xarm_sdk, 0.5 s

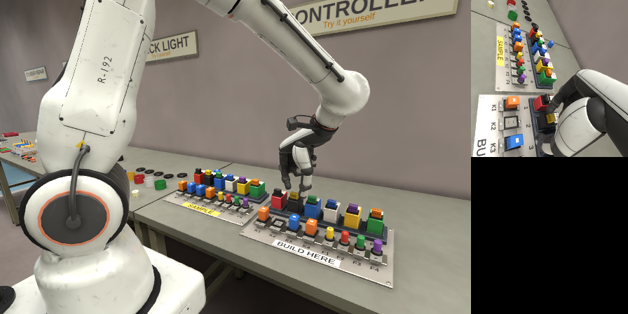R 524 -169 876, -1 -1 -100, 63 78 -1, 28, tips 21 32 177, 22 101 178, 9 62 105, -14 57 94, -30 55 85. Base. Camera -85 -353 1150, 82 51 -28, 52 -85 -4
arm.set_servo_cartesian([523.9, -169.1, 876.2, -179.3, 0.1, 141.3])
arm.set_gripper_position(177)
arm.move_thumb(21.0, 31.6, 176.6)
arm.move_index(21.7, 100.7, 178.4)
arm.move_middle(9.0, 61.8, 105.1)
arm.move_ring(-14.1, 57.4, 93.9)
arm.move_little(-30.4, 55.2, 85.1)
base.move(0.0, 0.0, 0.0)

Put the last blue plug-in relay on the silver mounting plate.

arm.set_servo_cartesian([582.6, -56.6, 876.6, -180.3, -0.2, 148.4])
arm.move_thumb(21.4, 32.5, 176.7)
arm.move_index(21.7, 99.8, 178.6)
arm.move_middle(8.8, 62.1, 105.5)
arm.move_ring(-14.2, 57.6, 93.6)
arm.move_little(-30.3, 55.6, 84.6)
base.move(-0.1, 0.1, 0.0)
